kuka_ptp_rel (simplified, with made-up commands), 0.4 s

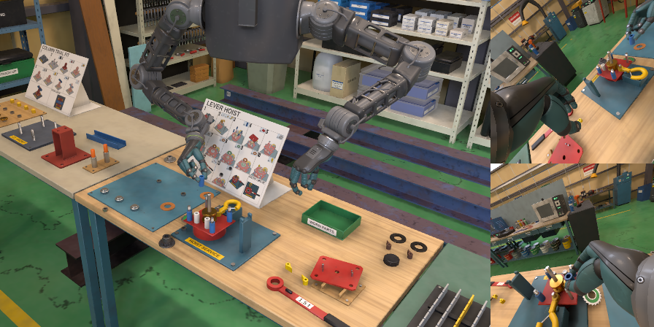R joints -12 38 -48 119 -42 -48 136, 383 -82 151, 46 63 -63, 81 -59 0, 3, tips 15 34 124, 16 60 125, 7 45 64, -10 43 56. L joints 46 71 -72 111 74 -37 -8, 474 265 215, -1 0 -100, -70 72 1, 26, tips 15 -26 124, 23 -67 125, 6 -67 125, -10 -40 66. Torso joints 603. Base. Camera 1734 375 947, -86 -20 -46, -23 97 2

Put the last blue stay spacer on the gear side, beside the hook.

R: PTP_REL {A1 1.56, A2 -4.34, A3 -0.21, A4 -5.77, A5 -3.94, A6 3.72, A7 3.48}
R: GRIP(0.0)
L: PTP_REL {A1 0.02, A2 0.03, A3 0.01, A4 0.05, A5 0.01, A6 -0.03, A7 0.02}
L: GRIP(26.3)
